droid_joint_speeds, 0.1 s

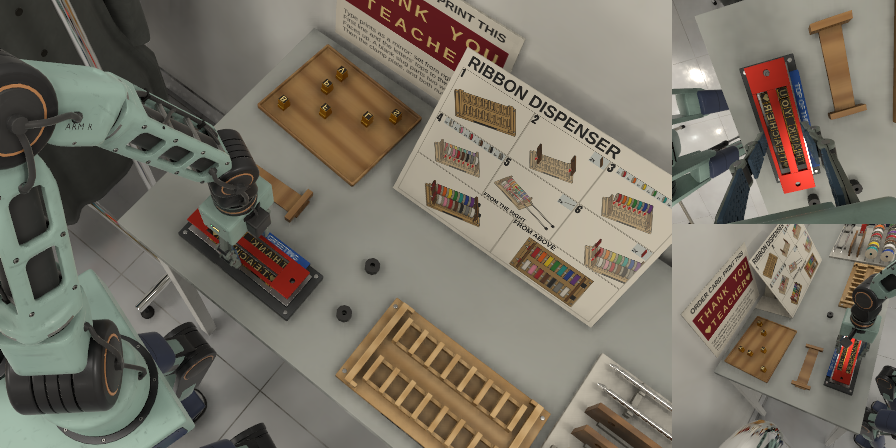R joints -57 21 -40 139 30 27 66, 322 103 69, 0 0 -100, 96 27 0, 58. Torso joints 364. Camera 171 -299 1129, 25 30 -92, 81 -59 3

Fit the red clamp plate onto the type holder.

[0.05, 0.03, 0.05, 0.00, 0.05, -0.03, -0.05, 0.66, 0.000]
